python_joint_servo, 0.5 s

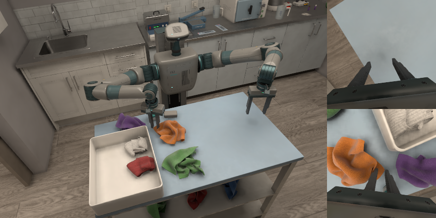R joints 114 55 -97 122 -71 93 -80, 485 -276 859, 0 0 -100, -55 -84 0, 26. L joints 119 42 -103 89 111 -97 27, 628 288 930, 0 0 -100, -32 -95 0, 80. Torso joints 464. Base. Camera 1363 -387 1761, -74 14 -66, 25 96 -7
right.servo_j([1.997, 0.960, -1.697, 2.126, -1.247, 1.630, -1.404])
right.gripper.move(0.026)
left.servo_j([2.079, 0.740, -1.803, 1.553, 1.940, -1.692, 0.471])
left.gripper.move(0.080)
torso.move(0.464)
base.move(0.000, 0.000, 0.000)

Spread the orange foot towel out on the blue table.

right.servo_j([1.984, 0.963, -1.700, 2.134, -1.262, 1.619, -1.401])
right.gripper.move(0.016)
left.servo_j([2.078, 0.738, -1.803, 1.551, 1.940, -1.692, 0.470])
base.move(0.000, 0.000, -0.001)
